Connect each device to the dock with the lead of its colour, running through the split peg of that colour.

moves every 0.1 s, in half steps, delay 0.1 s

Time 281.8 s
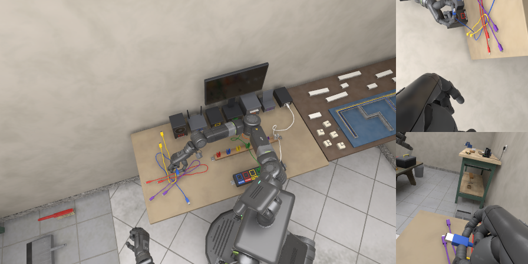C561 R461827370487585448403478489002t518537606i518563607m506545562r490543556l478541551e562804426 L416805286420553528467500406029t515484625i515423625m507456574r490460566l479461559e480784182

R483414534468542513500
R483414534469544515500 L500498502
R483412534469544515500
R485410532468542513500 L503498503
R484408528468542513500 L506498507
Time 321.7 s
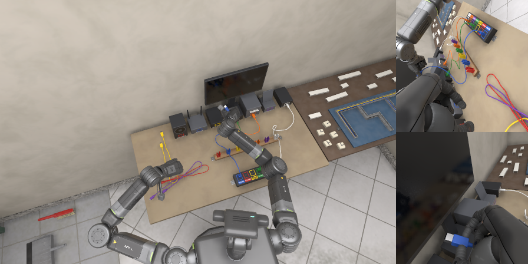C561 R530808453464567564588502548002t518537606i518563607m506545562r490543556l478541551e583800362 L461806365487591540405500470012t515472624i515434626m506457574r490460566l478461560e393781286

L504498499
hold
hold
hold
R506498499
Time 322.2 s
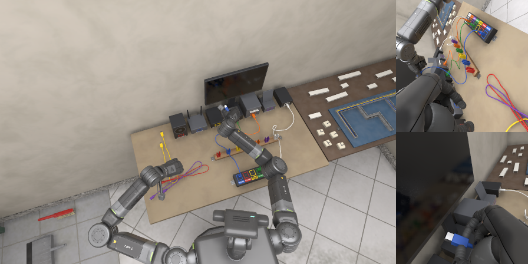C561 R530808453464567564588502548002t519536606i518562607m506545562r490543556l478541551e583800362 L461806365487591540405500470012t515472624i515434626m506457574r490460566l478461560e393781286

R508498498 B500501501
R512498497 B500502502
R514498497 B501503502
R516498499500502500500 B501504502
R520498500 B501506503
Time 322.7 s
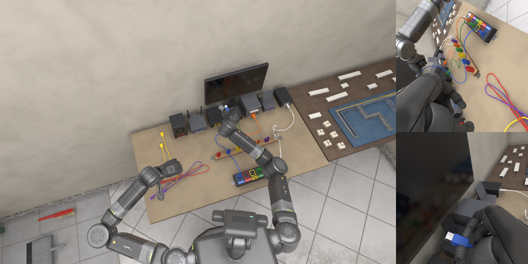C561 R531808453464567564588502548002t519536606i518562607m506545562r490543556l478541551e584800362 L460806365487591540405500469012t515472624i515434626m506457574r490460566l478461560e393781286

R522498499500502500500 B501506504
R526496496 B501507505
R530498497500502500500 B501507505
R534498499 B502508505
R536498498500502502500 B502509506
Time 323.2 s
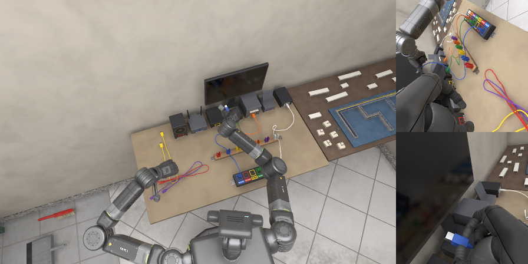C561 R531808453464568564588501548002t519536606i518562607m506545562r490543556l478541551e583801362 L455806364486591540405500468012t515472624i515434626m506457574r490460566l478461560e389781283

R539498500500504502500 B502510507
R541498499500504500500 B502511507
R542496497e534498497 B502512507
R549498498500504500500e536496496 B502512508
R549498498 B502513509
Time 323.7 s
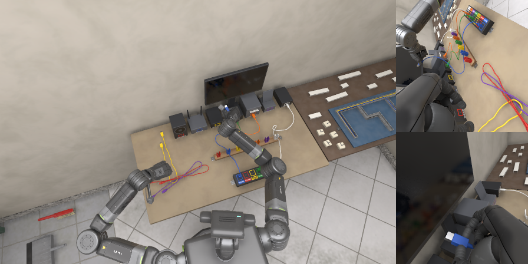C561 R531808453464567564588502548002t519536606i518562607m506545562r490543556l478541551e583802362 L446807362485591540406500465012t515472624i515434626m506457574r490460566l478461560e383781280

R553498497500504500500 B502513509
R555498498 B502514509
R555496498500504500500 B503514509
R557498498500504500500 B503515510
R559500497500504500500 B503516510
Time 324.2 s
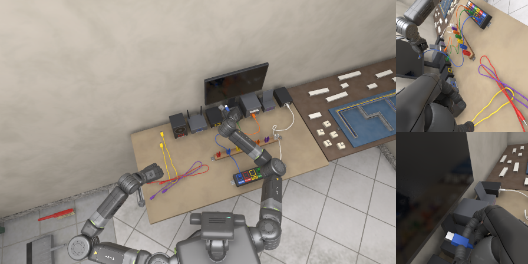C561 R531808453464567565588502548002t519536606i518562607m506545562r490543556l478541551e582803362 L436806359484591539407500462012t515472624i515434626m506457574r490460566l478461560e375781275

R559498497500504500500 B503516510
R561496497500504500500e542496487 B503516510
R563498498500504500500t500510495i502490495e544494486 B503516511
R563498498500506500500e542496485 B503517511
R563498498 B503517511
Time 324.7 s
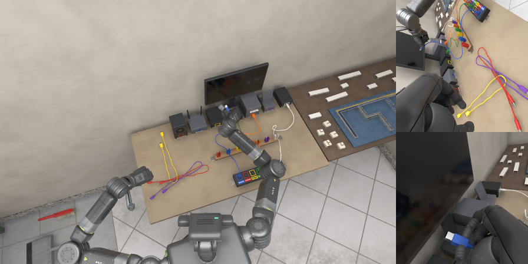C561 R531808453464567564588502548002t519536606i518562607m506545562r490543556l478541551e581803360 L423807355483591538409500459012t515472624i515434626m506457574r490460566l478461560e366781269

R565496498500504500500 B503518512
R565496496500504500500 B503517512
R565498498500506500500 B503517511
R565498498500506500500 B503517511
R567500498500504500500 B503518511
